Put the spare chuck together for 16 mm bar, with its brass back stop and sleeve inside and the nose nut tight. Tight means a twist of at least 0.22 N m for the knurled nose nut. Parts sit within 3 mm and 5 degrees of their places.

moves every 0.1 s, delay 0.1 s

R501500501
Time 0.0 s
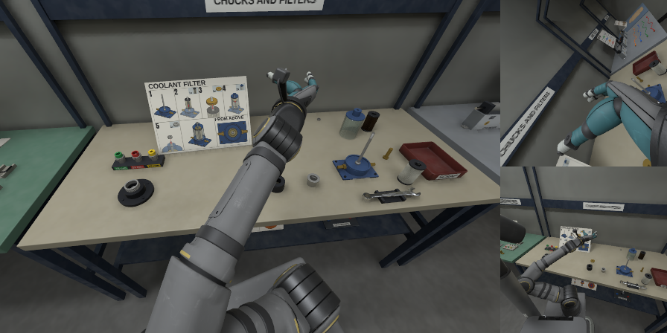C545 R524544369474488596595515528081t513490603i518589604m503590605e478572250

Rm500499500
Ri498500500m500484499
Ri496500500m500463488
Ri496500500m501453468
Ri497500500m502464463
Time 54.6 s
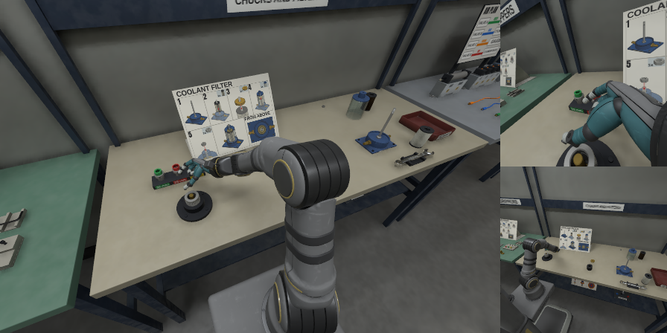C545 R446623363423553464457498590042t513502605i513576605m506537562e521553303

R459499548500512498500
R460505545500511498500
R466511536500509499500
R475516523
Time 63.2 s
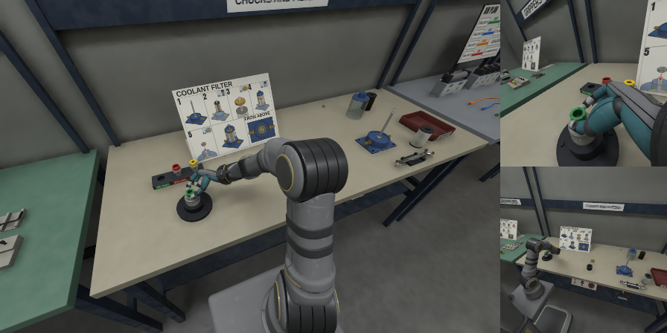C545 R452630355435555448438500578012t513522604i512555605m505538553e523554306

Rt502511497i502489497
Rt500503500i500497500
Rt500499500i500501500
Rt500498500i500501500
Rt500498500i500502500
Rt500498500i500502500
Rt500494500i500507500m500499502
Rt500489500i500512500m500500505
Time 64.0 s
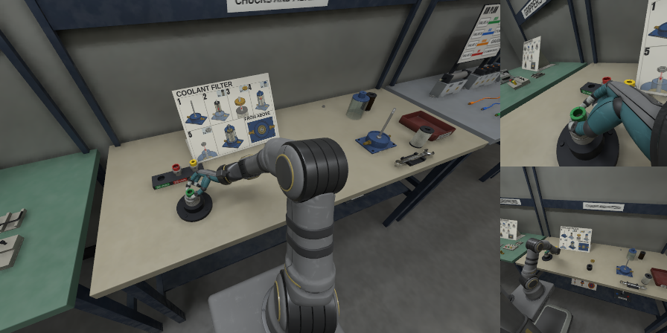C545 R453630354435555448438500578017t513519605i512559606m505538553e523554306

Rt500485500i500515500m500500505
Rt500483500i500517500m500500505
Rt500484500i500515500m500500505
hold
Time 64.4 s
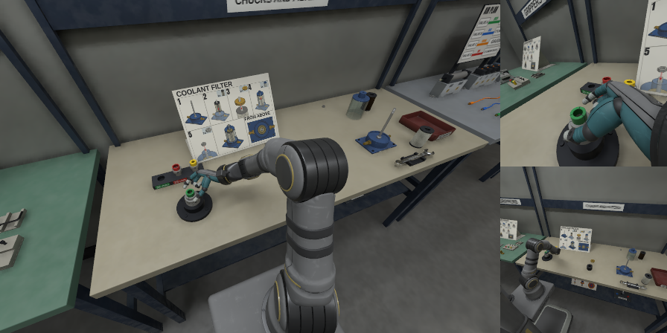C545 R453630354435555448438500578043t512502605i512578606m505537559e523554306

hold
Rt500499500m500500501
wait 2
R500497500
R500488500
R503478501
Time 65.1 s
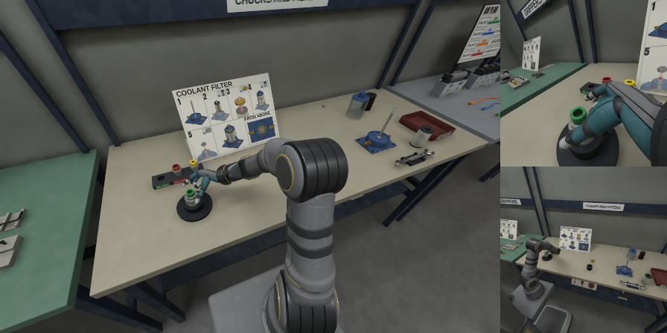C545 R453630354435555448438500578054t512494605i512584605m505537562e523554306

R509468504501499499500
R520465508503499497500
R538475515507498494500
R553487521509497492500
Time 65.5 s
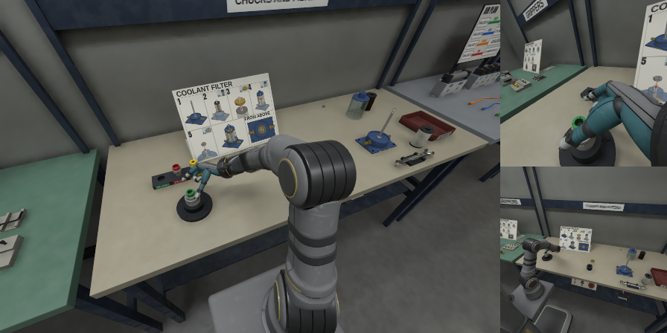C545 R455622355436557449437499578054t512494605i512584605m505537562e523551300

R563497525511495491500
R567501526511495490500
R568503526511495489500
R568503526511495489500
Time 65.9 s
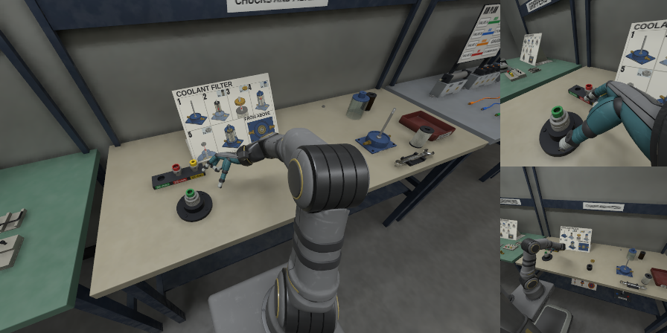C545 R473619362444568453434497575054t512494605i512584605m505537562e526551299

R568504526511495490500
R568504526511495490500
R568504526511495490500
R568503526512496489500
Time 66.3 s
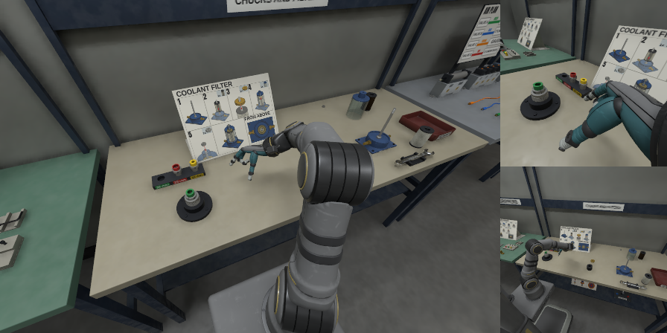C545 R496621370455580460430496571054t512494605i512584605m505537562e530552302

R568504526512496489500
R568504525512496489500
R567504525511495490500
R567504525511495490500
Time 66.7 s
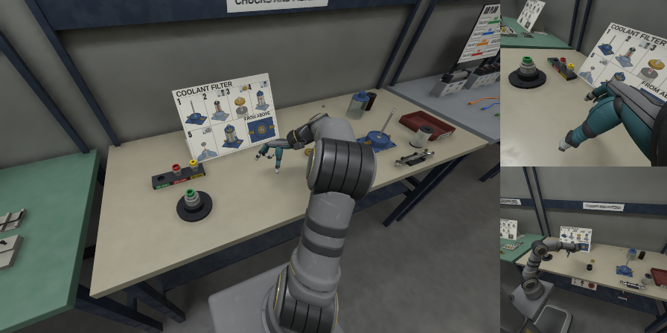C545 R519622378467589469426496567054t512494605i512584605m505537562e535556307

R567504526511495490500
R567504525512496489500
R567504525512496489500
R568504525512496489500
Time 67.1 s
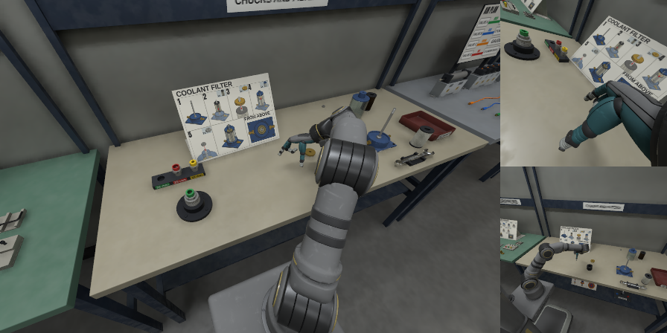C545 R541624386479595479422496562054t512494605i512584605m505537562e542562314

R568505525512495490500
R567506525512495490500
R564510523512496490500
R556515519511496490500
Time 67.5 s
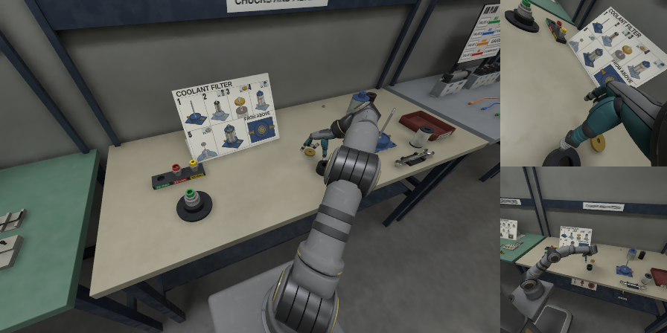C545 R564625394491599491418498558054t512494605i512584605m505537562e551572320

R537520511
R519520504
R506514500
hold
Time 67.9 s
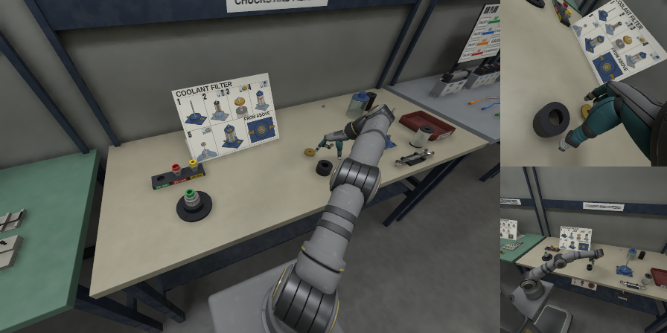C545 R579631399500600499416500555054t512494605i512584605m505537562e558584324

hold
hold
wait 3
R498500500
hold
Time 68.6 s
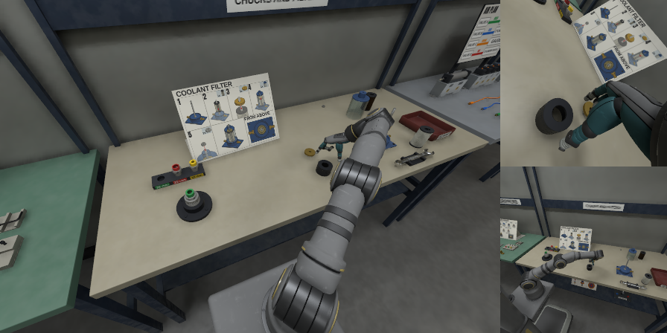C545 R579633399500600500416500555054t512494605i512584605m505537562e558583323

hold
hold
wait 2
Rt500499500i502501500m500500506
Rt500498500i504503500m499504522
